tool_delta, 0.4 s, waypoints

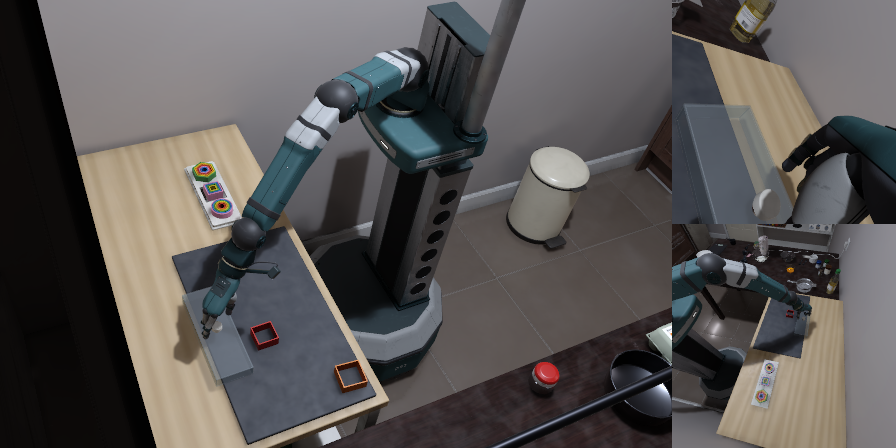R -111 1411 957, -5 100 1, -53 -1 -84, 46, tips 15 5 124, 15 89 125, 6 43 74. Base. Camera 2287, 9 73 67, 99 -12 0

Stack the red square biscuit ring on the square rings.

R543461491492532536501t500500500i500500500m500500500 B500500500
